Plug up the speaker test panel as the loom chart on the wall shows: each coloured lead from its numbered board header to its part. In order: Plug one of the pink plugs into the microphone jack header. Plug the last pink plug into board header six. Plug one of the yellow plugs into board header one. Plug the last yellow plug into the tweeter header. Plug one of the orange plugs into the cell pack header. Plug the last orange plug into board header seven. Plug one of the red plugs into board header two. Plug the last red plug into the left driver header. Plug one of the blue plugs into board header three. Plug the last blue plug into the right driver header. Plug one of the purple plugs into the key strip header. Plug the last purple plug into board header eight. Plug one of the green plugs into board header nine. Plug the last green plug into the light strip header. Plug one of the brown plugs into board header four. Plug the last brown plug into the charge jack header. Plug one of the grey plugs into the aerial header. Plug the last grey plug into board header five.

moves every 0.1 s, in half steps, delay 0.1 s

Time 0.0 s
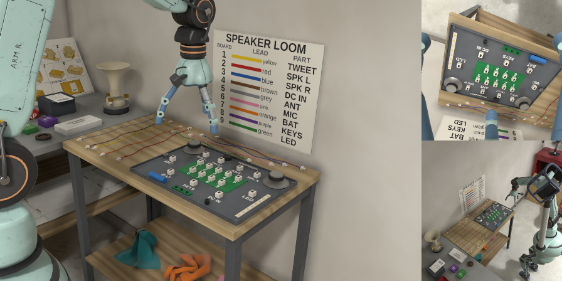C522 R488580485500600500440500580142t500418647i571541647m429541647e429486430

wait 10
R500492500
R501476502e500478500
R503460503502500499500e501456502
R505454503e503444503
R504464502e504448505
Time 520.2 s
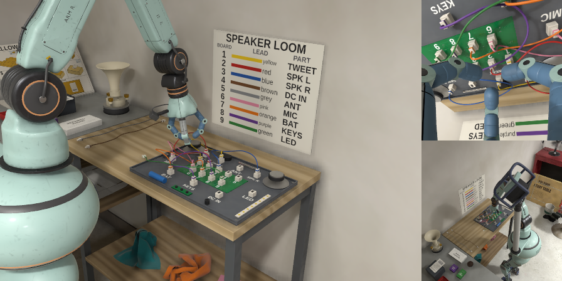C522 R480617542518598508491494599025t500480633i518510633m482510633e433482510

R439500545498432507500
R439500545498432507500
R439502545497432505500
R441506545497432503500
R443510544497432503500
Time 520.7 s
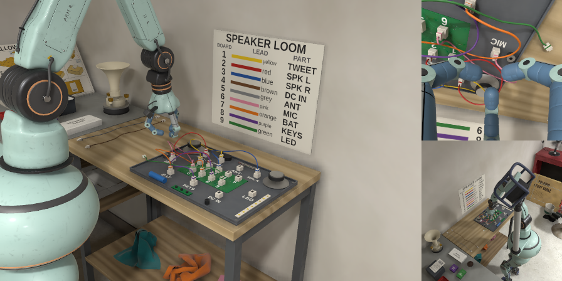C522 R463618554507599513433495574025t500480633i518510633m482510633e429481514

R443518541495432504500
R445528543495432504500
R452540539497434503500
R458550531496434501500
R466560525496438501500
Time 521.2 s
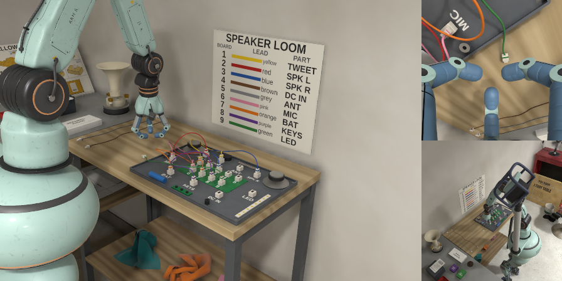C522 R449627565498600509402496519025t500480633i518510633m482510633e430488526

R476562518497448500500
R484556512500466500500
R488542508500484500500
R495522504
hold
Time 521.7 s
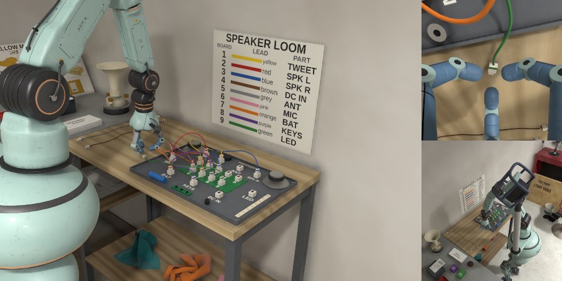C522 R445640568496600506400496491025t500480633i518510633m482510633e433497536

hold
hold
R500506500500498500500
R503516500500496500500
R504524502
R504526502500498500500
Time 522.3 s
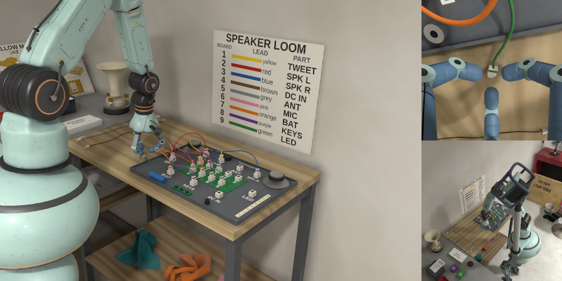C522 R445642568495600506401496490025t500480633i518510633m482510633e434499538

R500520500
R500510500
R500504500
R500502500
R500504500
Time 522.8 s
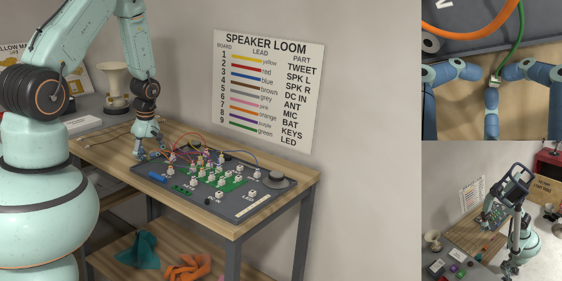C522 R445646568495600506401496489025t500480633i518510633m482510633e435501540

hold
hold
hold
R499504498
hold
hold
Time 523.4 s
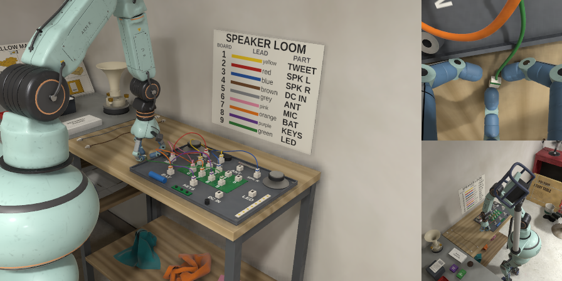C522 R445646568495600506401496489025t500480633i518510633m482510632e436501540

hold
R499502498m500501502
R496502498
R493502498
R492502497m500502502
hold
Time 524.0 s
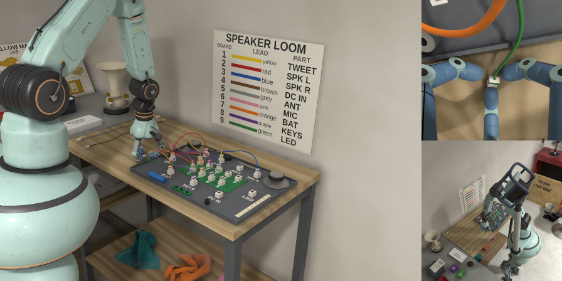C522 R444646568495600507401496489025t500480633i518510633m482509632e435501540

hold
hold
hold
R499502498500506500500
R499502498500520500500
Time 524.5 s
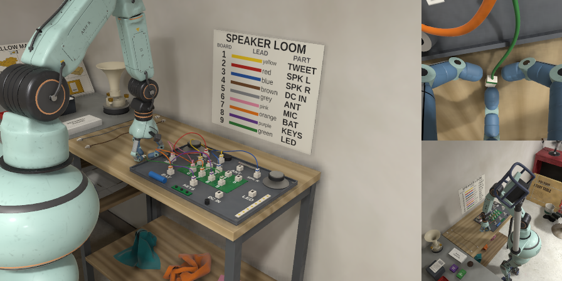C522 R444646568496600507400496491025t500480633i518510633m482510633e435501540

R497502500500526500500m500502501
R497502500500516500500
hold
Rm499501501
hold
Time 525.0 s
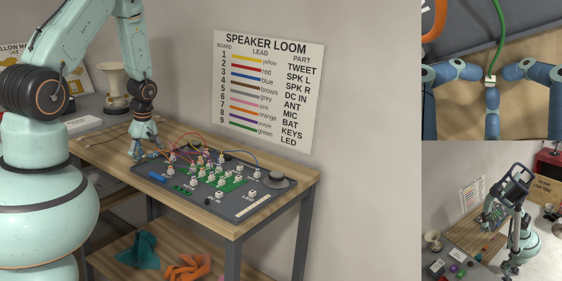C522 R444646568496600507400496503025t500480633i518510633m483511633e434501540

Rm499500501
R500500500m500499500
R500498500
R503498500m500499499
R504502502
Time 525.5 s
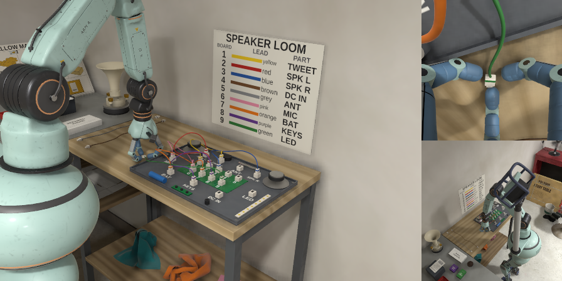C522 R444646568496600507400496503025t500480633i518510633m482511633e435501540

R503506500
R502506499
hold
R500504500t500498500
hold
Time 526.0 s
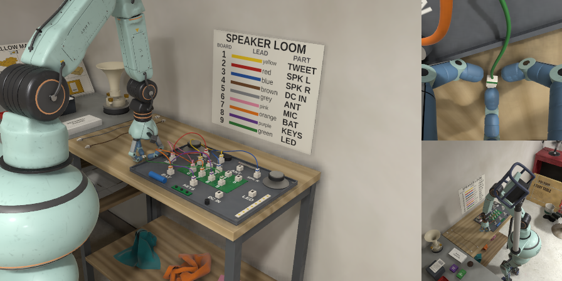C522 R444646568497600507400497502024t500481632i518510632m482510633e435501540

R502502499
hold
Rt500497501
hold
Rt500497502i501500501
hold
Rt500496502i501500502
R500500500t500499500i500499500m501499499
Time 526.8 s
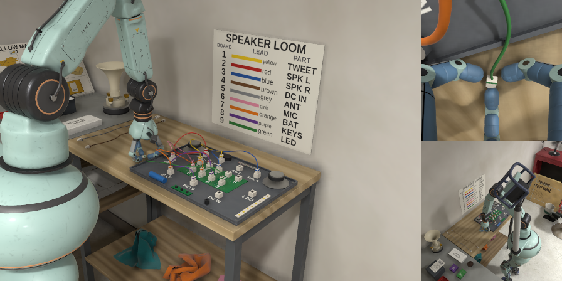C522 R444647568497600507400497502024t500480632i518510632m482510633e435501540

R501494502t500503499i495497498m505497497
R501492502t500508496i491495494m510494494
R500492503t500511494i487493491m513493491
R498496504i490494494m510494494
Rt500495504i506503506m494503506
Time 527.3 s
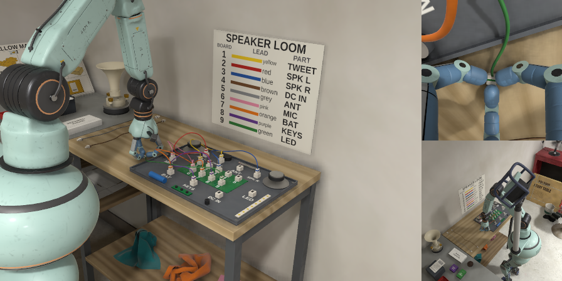C522 R444645568496600507400496503003t500489628i508504626m492504626e434500540

Ri507506507
hold
hold
Ri503502501m499501500
Rt500498500i505502502m498502500
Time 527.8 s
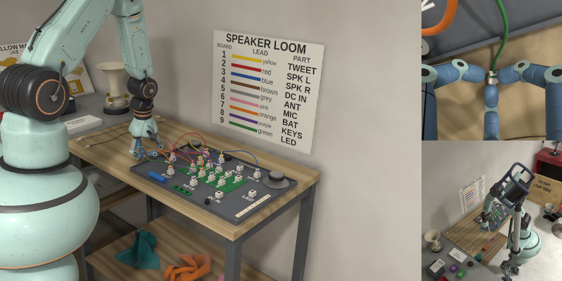C522 R444645568496600507400496503017t500482633i513508631m485508633e434500540

R500498500i504502501
R500494500i502501500
R500494500
R500496500
hold
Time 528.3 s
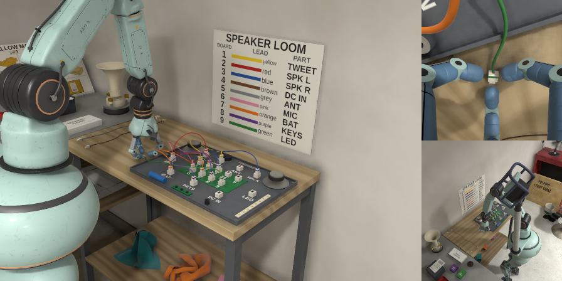C522 R444644568496600507400496503023t500481632i517510632m483510633e434500539

hold
hold
R499500498500502500500
R499504498498506501500
R499506498498506501500
R499506498500504500500
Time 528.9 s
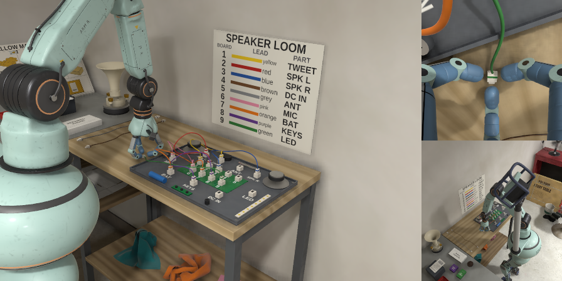C522 R444645568496600507400496506023t500481632i517510632m483510633e434500539

R499506498
R500504500
R500504500
hold
R500502500
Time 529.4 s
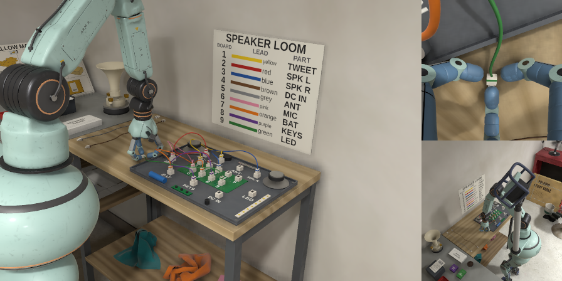C522 R443646568496600507400496507023t500481632i517510632m483510633e434501540

R500502500
R500504500
hold
hold
hold
R502502499t500505500i496498500m504498500
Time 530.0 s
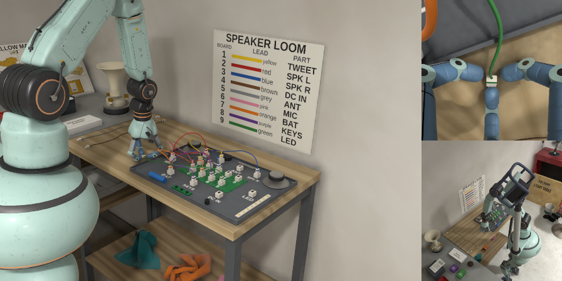C522 R443646568496600507400496507023t500481632i517510632m483510632e434501540

hold
Rt500505500i496498500m504498501
R500502500t500504500i496498500m503498501
Rt500504500i496497500m503498501
Rt500499500i501500500m503497501
Ri501500499m504497500
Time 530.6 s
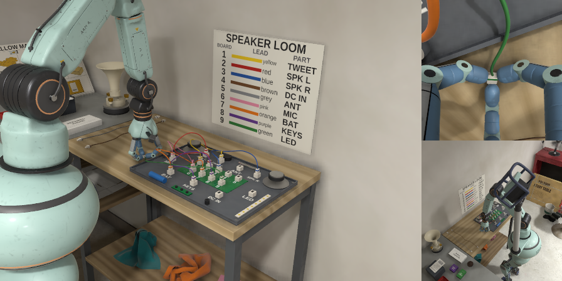C522 R444646568496600507400496507013t500486633i513508634m487508632e434501540

Rt500501499i498499499m500499500
Rt500506497i492496496m504498497
Rt500510494i487493492m508495493
Rt500511493i486491489m512493491
Ri487491490m510494493
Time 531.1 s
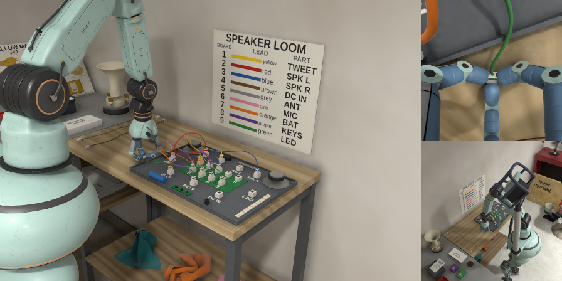C522 R444646568496600507400496507008t500488632i511508632m491505630e435501540

hold
hold
R500480500m509495494
R502454499
R506426498500504500500
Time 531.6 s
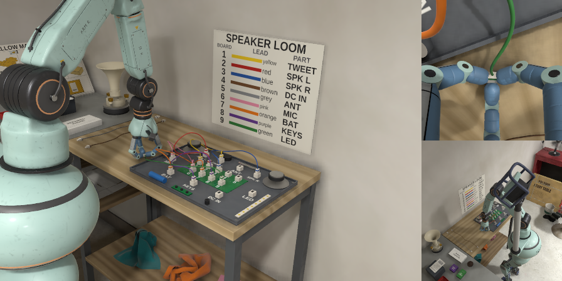C522 R444641568496600507400496507008t500488632i511507632m491505630e433497537

R511410498497512500500
R520406496496530498500
R530412492496550498500
R542424485494562500500
R553438478493566501500
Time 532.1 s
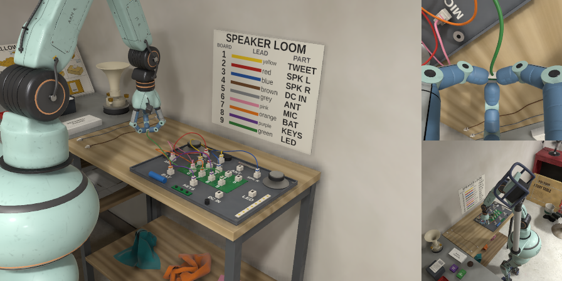C522 R451617566500600505409498541008t500488632i511507632m491505630e426483521

R560450474493566501500
R564456471493566501500
R567466468494564502500
R572470464494568502500t500510493i487490489m508495494
R571474462494566502500
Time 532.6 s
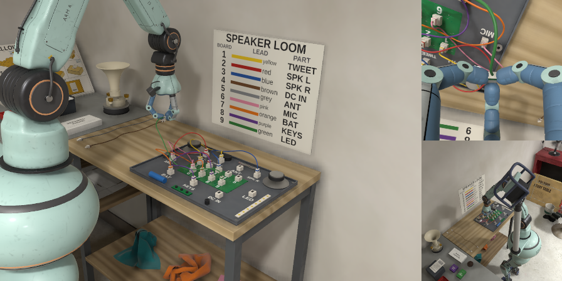C522 R468606557499600500451500587008t500488632i511507632m491505630e428481513

R571478460493566504500
R571482457494566505500t500509494i489491491m506496496
R570486455495566504500t500510493i488490490m507495495
R567490452495566504500i487490489m508495495
R566494448497564505500
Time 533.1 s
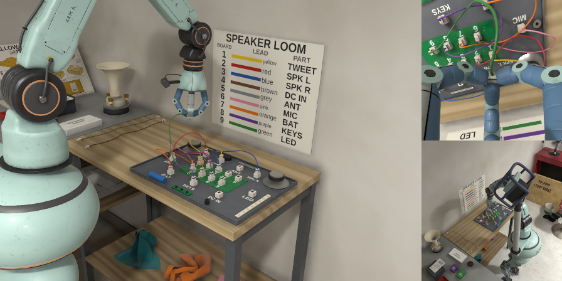C522 R487601546493600498512503599008t500488632i511507632m491505630e437483510

R566496445498566504500
R563500445498566504500
R562504443500566506500
R561506442500566506500
R560508440501566504500
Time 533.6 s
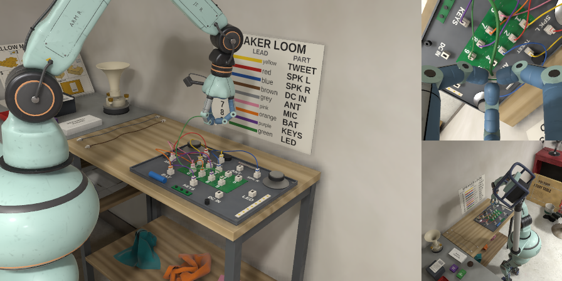C522 R505601530487599503569507572008t500488632i511507632m491505630e448488504

R560512440501564504500
R564520434503560503500
R564528431503552503500
R557546432501532502500
R548566440500514500500t500509494i489491491m505496497
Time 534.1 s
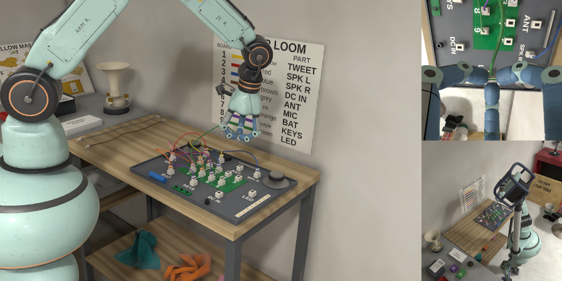C522 R522608513487598512595509531008t500488632i511507632m491505630e461496496

R531580460t500510493i488490490m507495496
R517584477i487489489m507495495
R506568489t500511492
R502548496
R500522500
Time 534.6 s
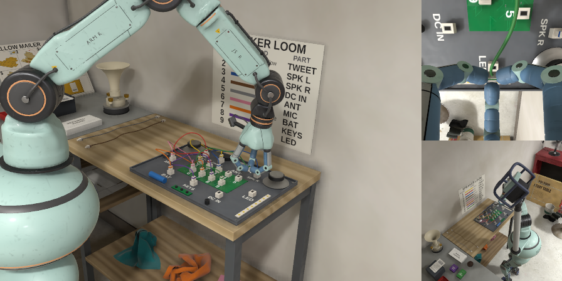C522 R527627506487598512595509529008t500488632i511507632m492505631e472507493

Rt500508495i491491492m503497498
hold
hold
R500518503t500506495i493492493m501498499
R498536504t500506496i494493494m500499500
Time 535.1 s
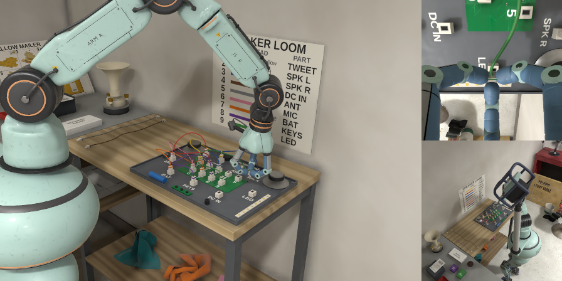C522 R527629507487598512595509530008t500488633i511507632m491505631e472508494

R497546505t500505497i495493495m499500501
R497544505
R498540504t500504497i496494496
R501530502
R502518499i496495496m499501500
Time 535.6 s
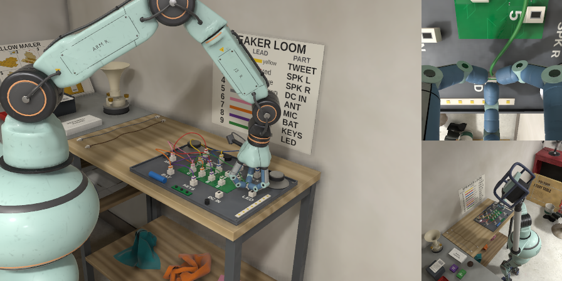C522 R526641508487598512595509530009t500487633i512507632m491505632e477515495

R505506496
R503502495m499501501
R503498495499500498500i496495497
R506498495497500497500
R506498495496500495500m501499498
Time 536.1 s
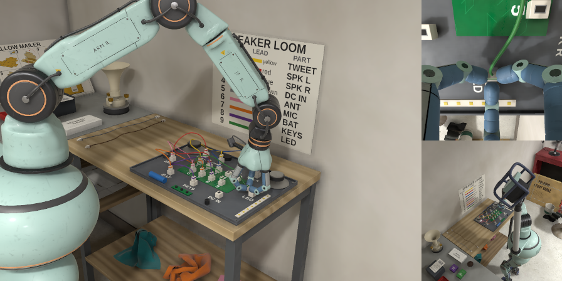C522 R527641507488599511595508530010t500487633i513507632m490506632e477515495

R506496495t500505497i494495496m502499498
R506496495497500497500
R508496493496500495500
R506496495496500495500
R506496495496500495500
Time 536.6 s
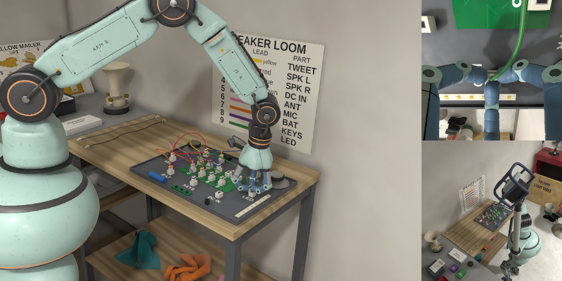C522 R528640506492599508595506529009t500486633i513507633m492505630e476514495

R506496495496500495500
hold
hold
R498500501
R495500504
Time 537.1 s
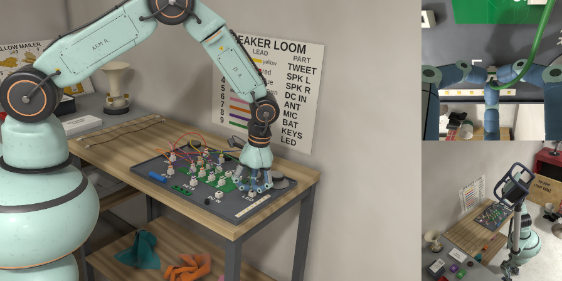C522 R529640505494600506596504529009t500486633i513507633m492505630e475513495

R495496504t500505497i495495496
R500492503t500503498i497496497m498501501
R502488499
R505488496
R506492495
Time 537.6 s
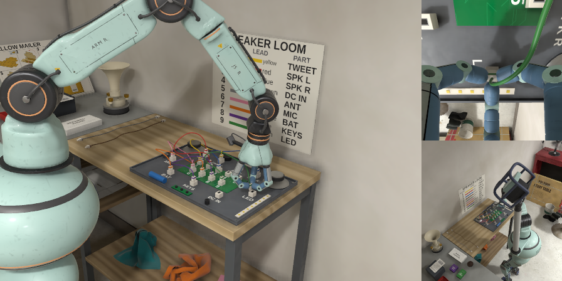C522 R529638505494600506596504529010t500487633i512507633m491505630e474512495

R508496493
R508498493
R506498495
hold
R502500499
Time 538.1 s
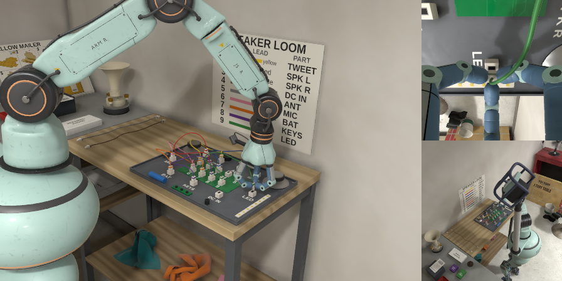C522 R530637504493600506596504529010t500487633i512507633m490506630e475512495

hold
hold
R499500498507498508500
R500502497515496514500
R500504497517496517500
R502506499516498515500
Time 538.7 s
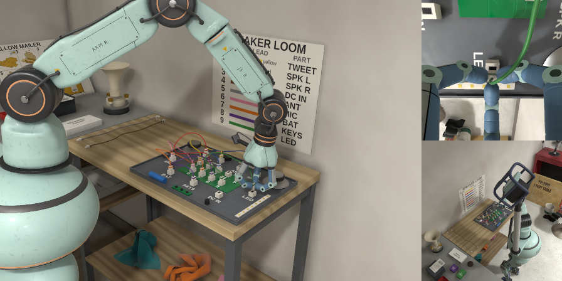C522 R530637504485598514594510532010t500487633i512507633m490506630e478516492

R500506500511498509500
R500506500
R499504498501500502500
hold
R500500500
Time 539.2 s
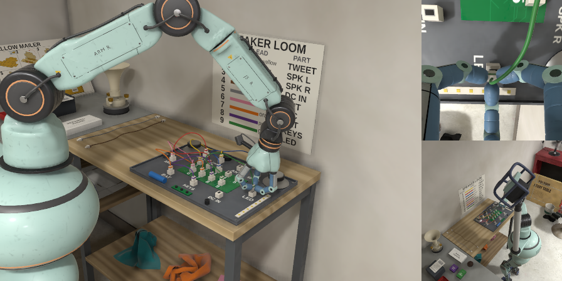C522 R530638504480596519593513533010t500487633i512507633m490506630e479519490

hold
hold
R501500502
hold
R501502502
